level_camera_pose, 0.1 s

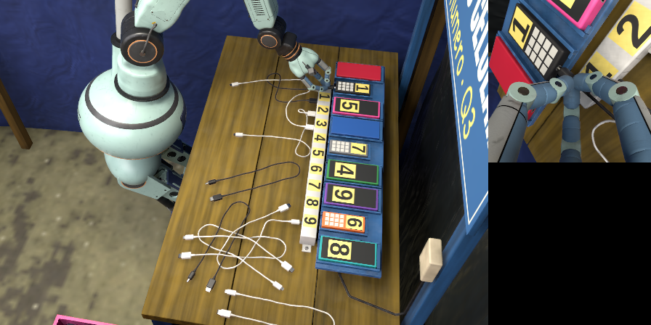R 241 1147 1218, 69 72 -10, -71 70 11, 0, tips 0 -3 145, 7 8 146, -7 7 147. Base. Camera 1232, -1 78 62, 100 1 0
R560787554569572490429570511000t500500500i500500500m500500500 B500500500

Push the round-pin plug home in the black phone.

R563787554570571490430570511000t500502499i492493496m508493496
